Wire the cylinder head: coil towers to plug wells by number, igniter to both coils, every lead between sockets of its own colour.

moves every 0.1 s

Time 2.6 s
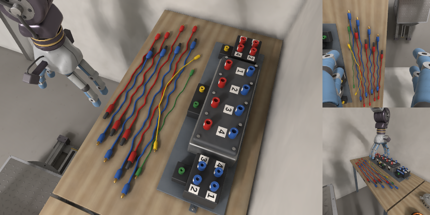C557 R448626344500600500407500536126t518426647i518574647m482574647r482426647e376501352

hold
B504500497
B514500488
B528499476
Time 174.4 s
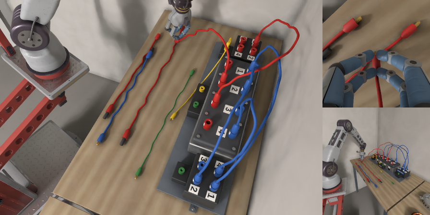C557 R521700472492599514585499553000t518490643i518507642m482507643r482493643e454577450

R502506497500499500500t500494503i500509504m500509504r500491504
R502503498i500506503
Rm500508503r500492503
R500500500m500504501r500496501
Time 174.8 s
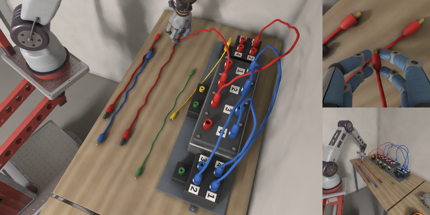C557 R522702471492599514584499554013t518485646i518515646m482515646r482485646e455578450

Rm500501500r500499500
hold
R501500501
R502500502
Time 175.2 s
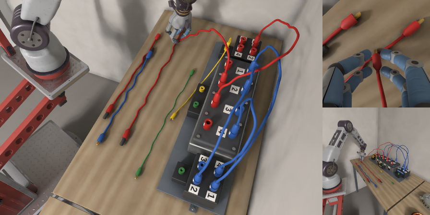C557 R522702471492599514584499554014t518485646i518515647m482516646r482484646e455578450

R502501502
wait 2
R500500500
hold
Rt500491500i500509500m500490499r500510499
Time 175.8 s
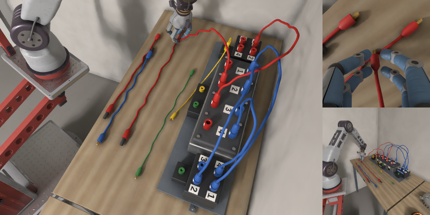C557 R522702472492599514584499554015t518484646i518516647m482516646r482484646e456579450

Rm500480491r500520491
Rm500480491r500520491
Rm500480490r500520490
Rm500481490
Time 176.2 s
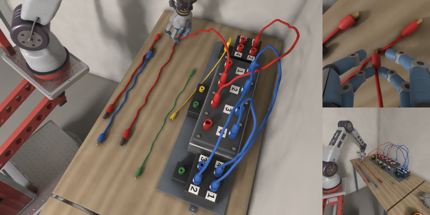C557 R522702472492599514584499554032t518476646i518524647m482510645r482490645e456579450

Rr500519490
hold
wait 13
R500499500
R500497500
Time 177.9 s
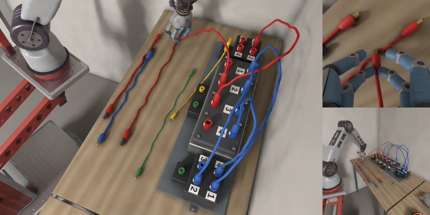C557 R522702472492599514584499554032t518476646i518524647m482510645r482490645e456579450

R500492500499499499500
R499481500499497496500
R499469499498494493500
R507462492497491490500
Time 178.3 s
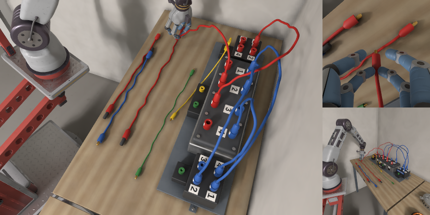C557 R522695471496599512582496557032t518476646i518524647m482510645r482490645e451574449

R518463485495489487500
R527466478495488486500
R532470475495487487500
R535474472495487487500
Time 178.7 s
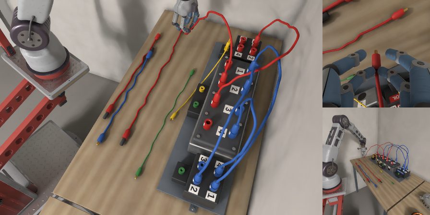C557 R532681463512599506570487571032t518476646i518524647m482510645r482490645e444569446

R535476472494487488500
R537478472494487488500
R539480473493486488500
R541483474493486489500
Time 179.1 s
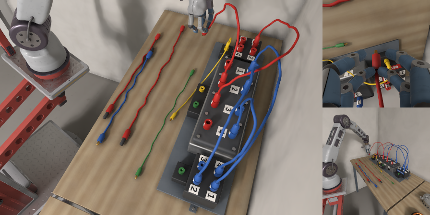C557 R547672451528596501553484583032t518476646i518524647m482510645r482490645e445569442

R543486476493486489500
R546491478493486490500
R548495481492485490500
R551501484492485490500
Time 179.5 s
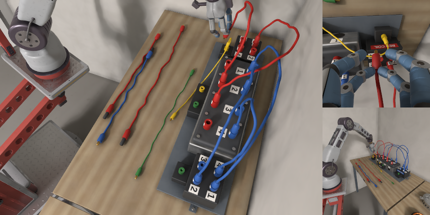C557 R565668441540592498532487594032t518476646i518524647m482510645r482490645e452574439

R551504487492485490500
R550509490492486492500
R546510492492487493500
R535510495494490494500
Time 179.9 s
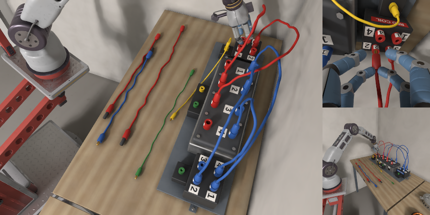C557 R585671436550587497512496599032t518476646i518524647m482510645r482490645e464585437

R523506498496493496500
R511503500
R504502500499499499500
hold
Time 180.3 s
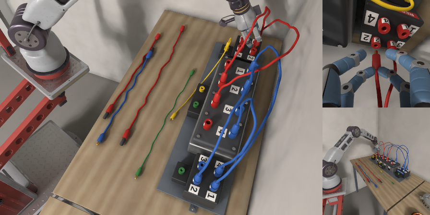C557 R591673435553585497506500600032t518476646i518524647m482510645r482490645e468590437

hold
hold
R499502501
R498504501500500501500
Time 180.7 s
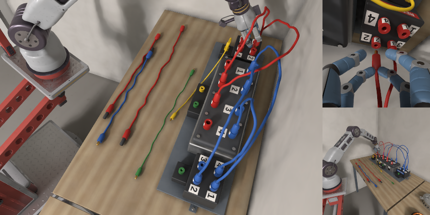C557 R591673435553585497506500600032t518476646i518524647m482510645r482490645e468590437

R498506501
R499507500500500501500
R500510500
R500512500
